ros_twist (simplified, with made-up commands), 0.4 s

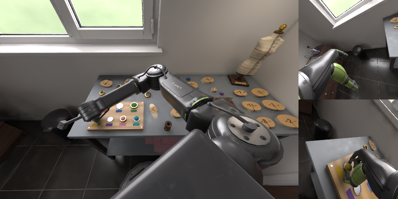R 484 35 20, 0 1 -100, 100 2 0, 13, tips 17 27 107, 17 65 108, 7 45 63, -10 43 56, -22 42 51. L 424 418 361, 0 0 -100, -100 0 0, 96, tips 15 12 123, 21 -106 124, 4 -106 125, -13 -107 122, -28 -104 102. Base. Head -35 49. Camera 85 -42 522, 53 -38 -76, -57 -82 0

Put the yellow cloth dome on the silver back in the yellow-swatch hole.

right_twist: {linear: {x: 0.002, y: 0.002, z: -0.001}, angular: {x: 0.00, y: 0.00, z: 0.00}}
right_gripper: {position: 0.010}
right_thumb: {thumb_x: -0.001, thumb_y: -0.003, thumb_z: 0.002}
right_index: {index_x: 0.000, index_y: 0.007, index_z: 0.003}
right_middle: {middle_x: 0.000, middle_y: 0.000, middle_z: 0.000}
right_ring: {ring_x: 0.000, ring_y: 0.000, ring_z: 0.000}
right_little: {little_x: 0.000, little_y: 0.000, little_z: 0.000}
left_twist: {linear: {x: 0.000, y: 0.000, z: 0.000}, angular: {x: 0.00, y: 0.00, z: 0.00}}
left_gripper: {position: 0.096}
left_thumb: {thumb_x: 0.000, thumb_y: 0.000, thumb_z: 0.000}
left_index: {index_x: 0.000, index_y: 0.000, index_z: 0.000}
left_middle: {middle_x: 0.000, middle_y: 0.000, middle_z: 0.000}
left_ring: {ring_x: 0.000, ring_y: 0.000, ring_z: 0.000}
left_little: {little_x: 0.000, little_y: 0.000, little_z: 0.000}
cmd_vel: {linear: {x: 0.000, y: 0.000}, angular: {z: 0.000}}
head: {pan: 0.00, tilt: 0.00}
